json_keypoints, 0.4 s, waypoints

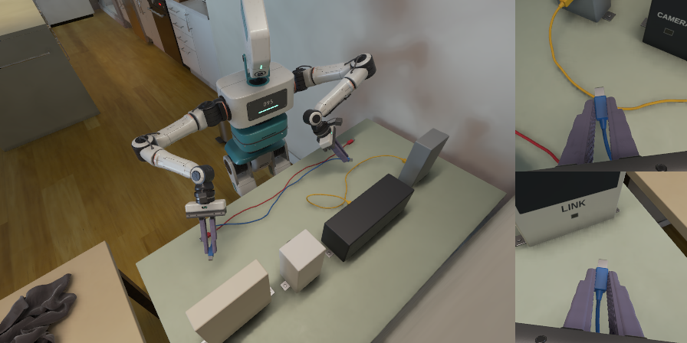R 557 -483 122, 60 -30 -74, -45 -89 0, 16. L 447 211 90, 42 45 -79, 73 -68 0, 16. Base. Camera 1036 -492 964, -62 28 -74, 49 87 -8
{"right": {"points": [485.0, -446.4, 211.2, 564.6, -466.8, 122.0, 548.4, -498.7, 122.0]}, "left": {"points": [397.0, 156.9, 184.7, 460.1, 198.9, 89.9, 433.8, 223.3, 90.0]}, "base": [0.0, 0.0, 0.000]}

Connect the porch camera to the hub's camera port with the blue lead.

{"right": {"points": [508.7, -329.7, 224.3, 590.3, -326.4, 135.8, 588.6, -346.3, 135.8]}, "left": {"points": [441.3, 178.9, 194.0, 512.8, 199.5, 99.4, 504.8, 217.9, 99.4]}}
